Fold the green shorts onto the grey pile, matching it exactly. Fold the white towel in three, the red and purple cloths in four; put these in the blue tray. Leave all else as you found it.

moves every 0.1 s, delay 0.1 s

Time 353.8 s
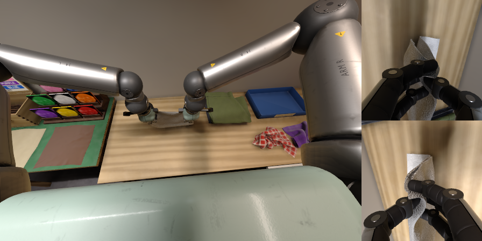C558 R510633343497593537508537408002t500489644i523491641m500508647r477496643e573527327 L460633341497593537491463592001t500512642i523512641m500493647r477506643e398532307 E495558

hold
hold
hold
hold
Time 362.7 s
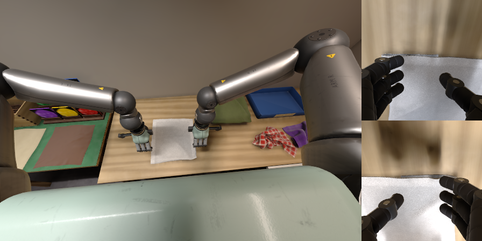C558 R522650321500600501509501400052t500464644i523533646m500534647r477534646e584539326 L453650315500600502491498600052t500535645i523466647m500466647r477466646e390542304 E495558

R503494514e501492499 L494494512
Re499495500 L498498503
R500499499
hold
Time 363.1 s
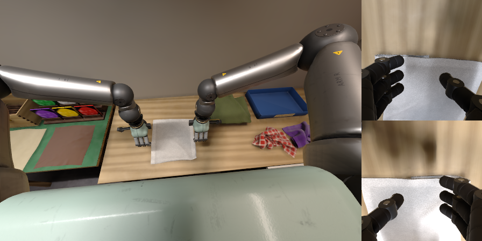C558 R523649325500600500509500400052t500464644i523533646m500534647r477534646e585538326 L452649318500600500491500600052t500535645i523466647m500466647r477466646e389541303 E495558

hold
hold
R497508501t500503500i500498500m500497500r500497500 L503507503t500498500i500503500m500503500r500503500
R494515503499500500500t500504500r500498500 L506515506499500500500t500495499i500502500m500502500r500502500
R493518505t500501500i500499500m500499500r500499500 L508518508t500499500i500501500m500501500r500501500
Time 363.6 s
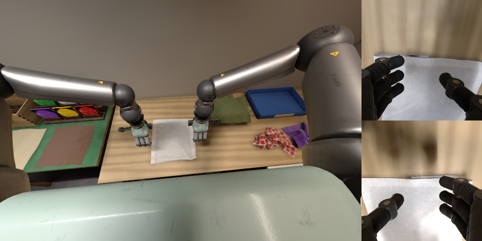C558 R521652326500600499509499400049t500466644i523532646m500532647r477532646e583540327 L453652320500600499491501600049t500534645i523468647m500467647r477468647e391543305 E495558

R493517506t500501500i500499500m500499500r500499500 L508517508t500497500i500502500m500502500r500501500
R492517504t500508499i500495499m500495499r500495499 L508517507500500500500t500500501i500501500
R492516504500500500500t500501500i500499500m500499500r500499500 L508516507499500500500
R493517504499500500500t500503500i500498500m500498500r500498500 L508516507
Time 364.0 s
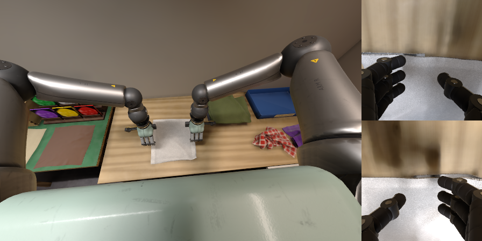C558 R518660328500600498509498400042t500470644i523530646m500529646r477530646e578546328 L456660323500600498491502600046t500532645i523469647m500469647r477468647e396549308 E495558

R493517505t500497501i500501501m500502501r500501501 L508517507
R493517504m500501500 L507517508500500500500t500500499
R492517504500501500500m500501500r500501500 L507517507
R493516505t500499500 L508516507499500500500
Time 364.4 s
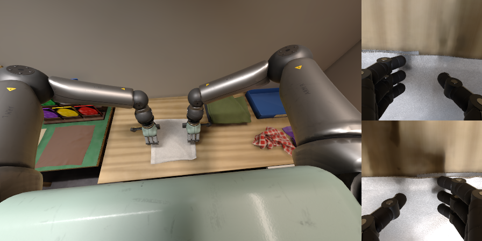C558 R514668330500600497509497400045t500468645i523531647m500530647r477531647e573552329 L459668327500600497491503600046t500532645i523469647m500469647r477468647e401554310 E495558

R493515504499500500500 L507515507
R496509502 L505509504
R499503500 L501503500
hold
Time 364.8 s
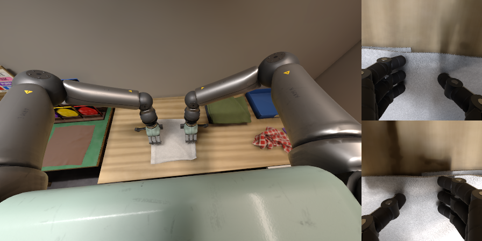C558 R513672332500600496509496400046t500467645i523531647m500531647r477531646e570555329 L461672329500600496490504599046t500533645i523469647m500469647r477469647e405557311 E495558

hold
hold
R500500499 L500500500
R500502499 L500502500
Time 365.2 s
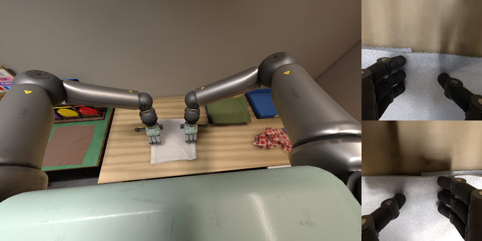C558 R512672332500600496509496400046t500467645i523531647m500531647r477531646e570555329 L461672329500600496490504599046t500533645i523469647m500469647r477469647e404557312 E495558

R500503499 L501503499
R500502499 L501503498
R500502499 L500502498
R500502499 L500502499
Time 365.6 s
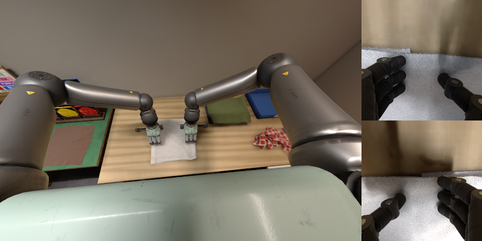C558 R512673332500600496509496400045t500468645i523531647m500531647r477531646e570556329 L461674329500600496491504599045t500533645i523469647m500469647r477469646e405558312 E495558

Rm500501500 L500503499
R500502499 L500503499m500499500
hold
Ri500501499 L500502499
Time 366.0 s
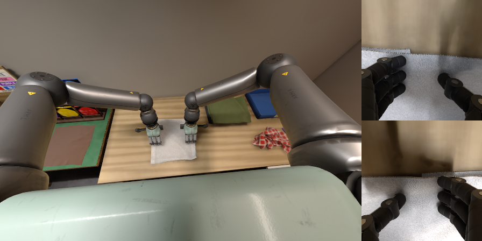C558 R512674332500600496509496400046t500468645i523531646m500531646r477531646e570556329 L461674329500600496491504599046t500533644i523469646m500469646r477469646e405559312 E495558

hold
Ri500501500r500501501 L500502499
Lt500500501
Lr500500501
Rt500501500i500499500m500499500r500499500 Lt500499500i500501500m500501500r500501500
R500502498t500505500i500496500m500496500r500495500 L500502498t500496500i500505500m500504500r500505500
R501502496 L500502497t500495500
R501502496i500496500m500496500r500495500 L500502496t500495500i500505500m500504500
R500502496t500505500i500496500m500496500r500495500 L500502496t500495500i500505500m500504500r500505500
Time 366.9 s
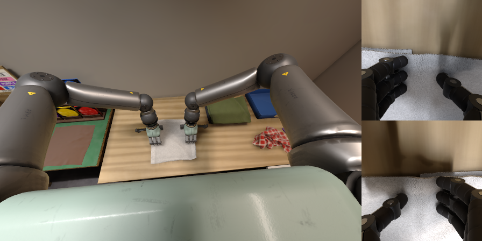C558 R512674331500600496509496400039t500471645i523528646m500528646r477527647e570556329 L461674328500600496491504599039t500529645i523473646m500473646r477472646e405559312 E495558

R500502496t500505500i500496500m500496500r500495500 L500502497t500495500i500505500m500504500
R501502496m500496500r500495500 L500502497t500495500i500505500m500504500r500504500
R501502497t500505500i500496501m500496501r500495500 L500502496t500495500i500505500m500504500r500504500
R500502497t500505500m500496501r500495500 L500502496t500495500i500505500r500504500
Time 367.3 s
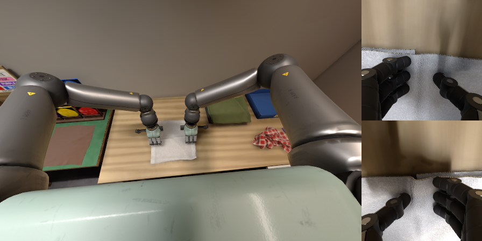C558 R513674330500600496509496400030t500476645i523523646m500523646r477523646e571556329 L461674327500600496491504599030t500524645i523477646m500477646r477476646e404559312 E495558

R501502496i500496500m500496500r500495500 L500502496t500495500i500504500m500504501r500504501
R501503496t500505500i500495500m500495500r500495500 L500502496t500495500i500504500r500504501
R501502496t500505500i500496500m500495500r500495500 L500503496t500495500i500504501m500503501r500504501
R501502496i500496500r500495500 L500503496t500495500i500504500m500504500r500505500
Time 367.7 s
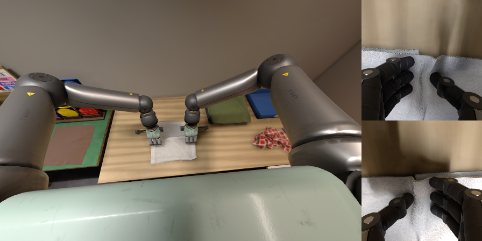C558 R513673329500600496509496400020t500480645i523518646m500518646r477518646e571556329 L461674326500600496491504599021t500520645i523482646m500482646r477481647e404559312 E495558

R500503497t500505500i500496500m500496500r500496500 L500502496t500495500i500505500m500504500r500505500
R501502497t500505500i500496500m500495500r500495500 L500502496t500494500i500505500m500504500r500505500
R501502496t500506499 L500502496t500494499i500505500m500504500r500505500
R501503496t500501499i500496500m500495500r500495500 L500502496t500494499i500505500m500504500r500505500
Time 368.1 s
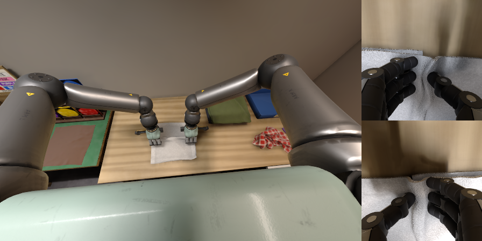C558 R513673328500600496509496400016t500482646i523514646m500516647r477514647e571556329 L462674325500600496491504599012t500516645i523487647m500486646r477486647e404559312 E495558

R501502496i500496501m500495500r500495500 L500502496t500494499i500505500m500504500r500505500
R501502496m500494500r500495500 L500503497t500495500i500505500m500504500r500505500
R501503497i500496500m500494500r500495500 Lt500499500i500505500m500504500r500505500
Rt500502499i500495500m500494500r500495500 L500502498i500505500m500504500r500505500
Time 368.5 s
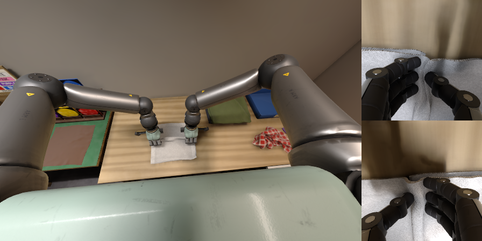C558 R513673327500600496509496400015t500479646i523510647m500512647r477510647e571556329 L462674324500600496491504599007t500514646i523491647m500489647r477490647e404559312 E495558

Ri500495500m500496499r500494500 Lt500500499i500506500m500505500r500506500
R501502499t500502499i500495500m500499499 Li500506500m500505500r500506500
Ri500495500r500494499 Li500507499m500506500r500507499
Ri500495500r500493499 Lm500506499r500507499
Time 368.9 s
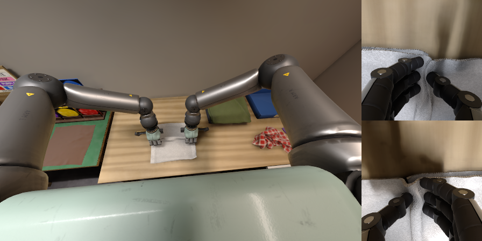C558 R513673327500600496509496400015t500477646i523506647m500510647r477506647e571556330 L462674324500600496491504599007t500516646i523495648m500492647r477494648e404559312 E495558

Ri500495500 Lt500498499m500507499
Rt500507498i500497499m500498500r500497499 Lt500494497i500504498m500504498r500504498
Rt500518493i500492496m500492497r500492496 Lt500483493i500509496m500509496r500508496
Rt500527488i500488493m500488495r500487493 Lt500473487i500514493m500514493r500513493
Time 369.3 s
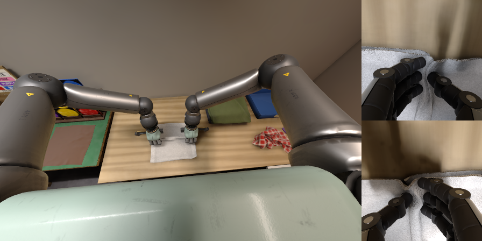C558 R513673327500600496509496400012t500479645i523502646m500509646r477503647e571556330 L462674324500600496491504599005t500517645i523497647m500494647r477497647e404559312 E495558

Rt500528486i500488493m500486494r500486492 L499502500t500471485i500515493m500515493r500514493
Rt500523488i500491495 Li500513493
Rt500521489
R501502499i500493497r500488494
R501501498 L499501497
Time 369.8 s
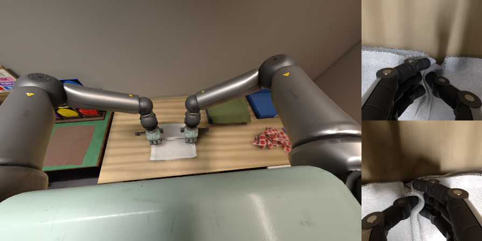C558 R513673327500600496509496400003t500487642i523497643m500507645r477501645e571556329 L462674324500600497491503600003t500514645i523503645m500494647r477501645e404559311 E495558

R501497495 L499496494
R502493492 L499491492500500500500
R502490491501500500500 L499489491
R501488490 L500487490i500504498m500517492
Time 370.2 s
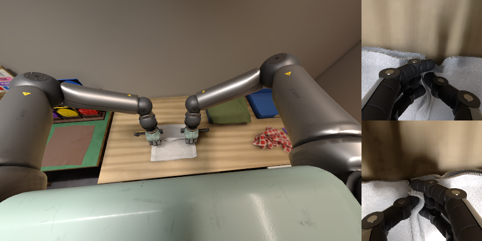C558 R513671324500600497509497400003t500487642i523494642m500508645r477500645e572555329 L462671321500600497491503600002t500511644i523510640m500491648r477501645e402558310 E495558

R502488490 L500487491i500501500
R502489492 L500488492t500479488m500520491
R501494495 L500493495
Li500501500r500510495
